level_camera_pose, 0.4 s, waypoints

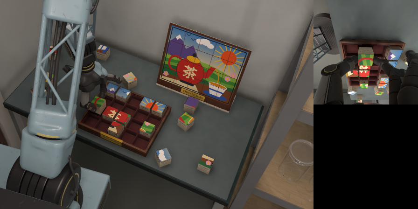R -153 1141 880, 14 99 -3, 42 -3 91, 40, tips 0 -33 176, 30 113 165, 0 30 179, -30 113 166. Base. Camera 1242, 5 79 61, 100 -6 0
R462785470514599497542497591040t500500500i500500500m500500500r500500500 B500500500

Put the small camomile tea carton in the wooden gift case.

R462792470514599497542496591025t500503499m500495499
